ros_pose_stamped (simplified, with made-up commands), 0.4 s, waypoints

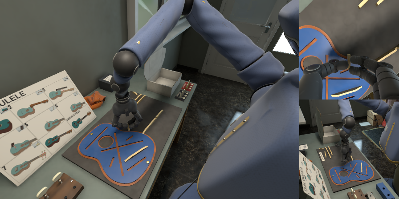R 554 156 55, -5 -8 -100, -48 -87 9, 1, tips 0 -13 158, 15 11 160, -15 11 160. Base. Camera 171 483 625, 49 -62 -62, -76 -65 6
pose: {position: {x: 0.5542, y: 0.1561, z: 0.0551}, orientation: {x: 0.968, y: -0.247, z: -0.013, w: 0.043}}
gripper: {position: 0.0012}
thumb: {thumb_x: 0.0000, thumb_y: -0.0132, thumb_z: 0.1584}
index: {index_x: 0.0152, index_y: 0.0106, index_z: 0.1604}
middle: {middle_x: -0.0152, middle_y: 0.0106, middle_z: 0.1604}
base: {forward: 0.0000, left: 0.0000, turn_left: 0.000}

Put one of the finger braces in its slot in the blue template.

pose: {position: {x: 0.4965, y: 0.2837, z: 0.0575}, orientation: {x: 0.897, y: -0.436, z: -0.032, w: 0.062}}
gripper: {position: 0.0000}
thumb: {thumb_x: 0.0000, thumb_y: -0.0107, thumb_z: 0.1572}
index: {index_x: 0.0152, index_y: 0.0088, index_z: 0.1588}
middle: {middle_x: -0.0152, middle_y: 0.0088, middle_z: 0.1588}
base: {forward: -0.0001, left: -0.0001, turn_left: 0.000}
